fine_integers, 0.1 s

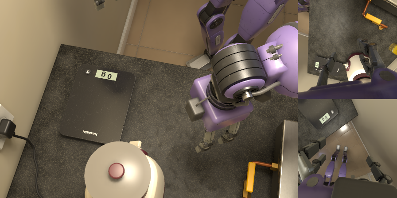R 562 -44 204, 0 0 -100, 0 -100 0, 128. L 550 411 197, 6 -3 -100, 20 98 -2, 72. Camera 780 558 934, -20 -33 -92, -84 54 -1
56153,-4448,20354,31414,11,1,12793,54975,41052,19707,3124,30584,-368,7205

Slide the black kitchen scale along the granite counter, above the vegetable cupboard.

56161,-4464,20362,31417,13,1,12796,57076,37313,18907,6158,29331,-605,3195
